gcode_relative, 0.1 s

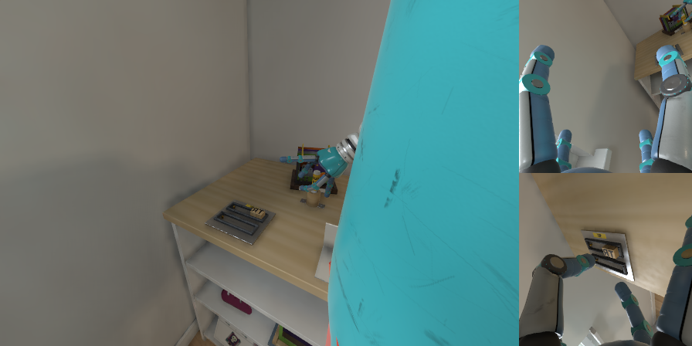R 250 -536 138, 70 12 -71, -43 86 -28, 36, tips 0 -25 123, 96 0 108, 0 25 123, -96 0 109. L 409 290 410, 36 -93 -7, -92 -36 11, 126, tips 0 73 123, 73 0 123, 0 -73 123, -73 0 123. Base. Head -59 25. Camera 122 -79 375, 47 -78 -42, -86 -51 0

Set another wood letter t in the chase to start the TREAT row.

T1 G91 G1 X-19.8 Y-10.9 Z2.8 A-5.8 B-3.1 C1.3 S35.6
